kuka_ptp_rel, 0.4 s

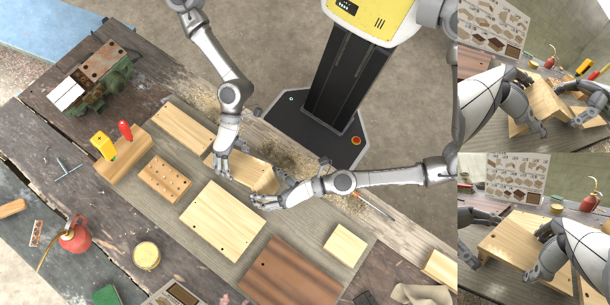R joints 45 48 -80 111 10 -46 110, 595 -62 879, 0 48 -88, 100 -2 -1, 79, tips 11 3 134, 26 102 136, 7 94 135, -10 103 132. L joints 26 42 -62 93 -24 -6 142, 597 40 889, 3 -89 -45, -100 -3 -1, 104, tips 9 10 133, 25 -111 135, 6 -112 135, -12 -113 132. Torso joints 810. Base. Camera 999 182 2055, -33 -23 -92, -61 79 2

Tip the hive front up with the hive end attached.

R: GRIP(80.8)
R: SET_thumb({thumb_x 0.0, thumb_y -50.2, thumb_z 9.0})
R: SET_index({index_x 2.5, index_y 30.5, index_z 1.0})
R: SET_middle({middle_x 0.3, middle_y 17.1, middle_z 2.2})
R: SET_ring({ring_x 0.0, ring_y 8.1, ring_z -0.8})
L: GRIP(90.8)
L: SET_thumb({thumb_x 1.6, thumb_y -7.3, thumb_z 0.9})
L: SET_index({index_x -0.1, index_y 8.4, index_z 0.9})
L: SET_middle({middle_x -0.2, middle_y 7.5, middle_z 0.0})
L: SET_ring({ring_x 0.0, ring_y 6.0, ring_z 0.0})
